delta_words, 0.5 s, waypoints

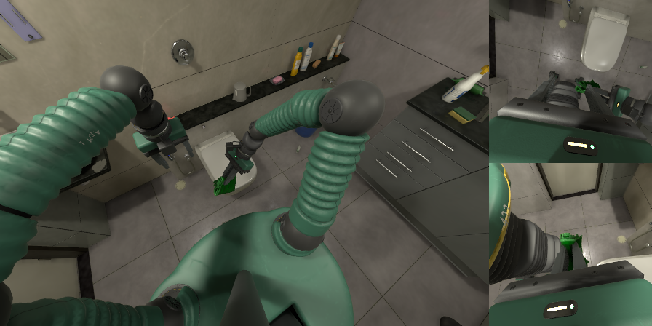R -80 636 273, -51 77 -39, -60 0 80, 12. L -209 443 264, -4 100 7, 86 0 51, 71. Base. Camera 1429, 0 87 49, 100 0 0

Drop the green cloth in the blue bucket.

R right 1 away 1 tipaway 0 close 6 L right 2 away 1 tipaway 0 B514448500
